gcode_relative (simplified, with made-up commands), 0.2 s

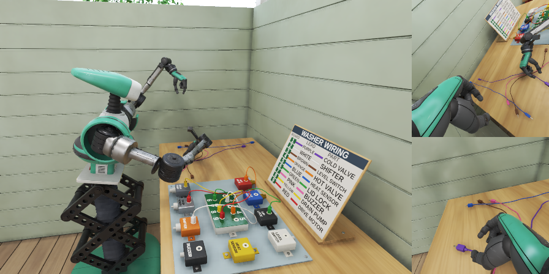R 421 112 52, -64 31 -71, 43 90 0, 16, tips 15 25 124, 15 68 126, 6 44 74, -10 40 66, -21 39 60. L 423 386 380, 0 -1 -100, -85 52 0, 16, tips 15 -25 124, 16 -68 125, 7 -43 74, -10 -40 65, -21 -39 60. Base. Camera 298 -1207 594, 17 93 -32, 98 -18 0

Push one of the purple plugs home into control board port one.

T1 G91 G1 X-1.2 Y0.5 Z-1.2 A0.0 B0.0 C0.0 S15.6
T2 G91 G1 X0.0 Y0.0 Z0.0 A0.0 B0.0 C0.0 S15.4
